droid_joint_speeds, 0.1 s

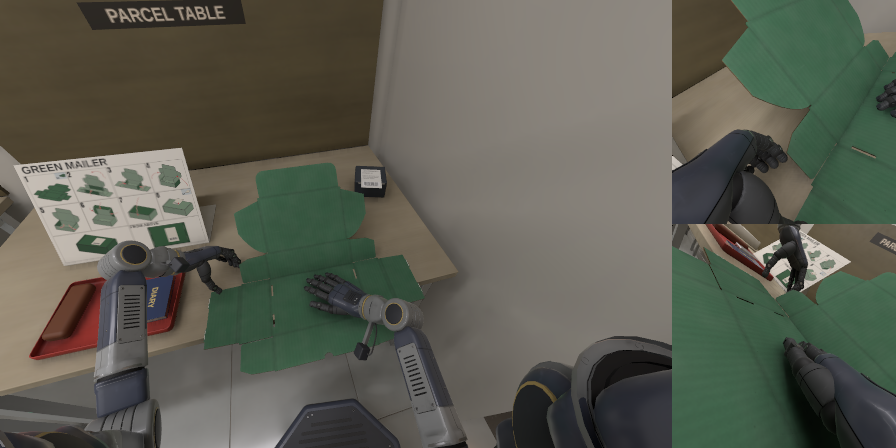R joints 25 -14 -28 103 38 -56 -61, 397 -35 779, 21 21 -96, 63 72 30, 30, tips 55 104 74, 27 144 97, 4 154 101, -18 145 98, -40 123 85. L joints 52 29 -38 84 54 -87 -26, 491 254 857, -15 -32 -94, -91 42 0, 71, tips 15 -3 125, 21 -89 126, 4 -89 125, -12 -90 122, -28 -92 108. Torso joints 586. Base. Head -6 47. Camera 109 -8 1448, 68 -8 -73, -11 -99 0

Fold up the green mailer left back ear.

[0.00, 0.00, 0.00, -0.01, 0.00, 0.01, 0.00, 0.84, 0.000, 0.000, 0.000, 0.000, 0.000, 0.000, 0.000, 0.000, 0.000, 0.000, 0.000, 0.000, 0.000, 0.000, 0.000, 0.00, 0.00, 0.00, 0.00, 0.00, 0.00, 0.00, 0.27, 0.000, 0.000, 0.000, 0.000, 0.000, 0.000, 0.000, 0.000, 0.000, 0.000, 0.000, 0.000, 0.000, 0.000, 0.000, 0.000, 0.000, 0.000, 0.00, 0.00, 0.00]
